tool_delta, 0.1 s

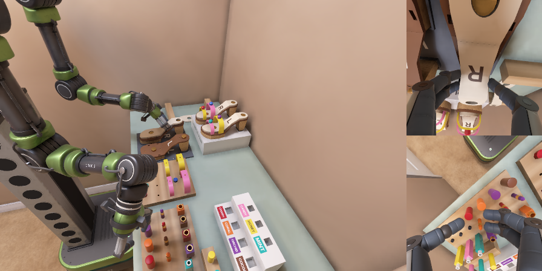R -164 591 236, 0 100 0, 32 0 95, 28, tips 0 -24 129, 12 22 130, -12 22 131. L -166 647 857, 53 84 14, -29 2 96, 43, tips 0 31 145, 12 -29 146, -12 -30 146. Base. Camera 1539, 3 64 77, 100 -5 0

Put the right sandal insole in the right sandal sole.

R500500500500500500500t500500500i500500500m500500500 L500500500500500500485t500482496i500514497m500516497 B500500500
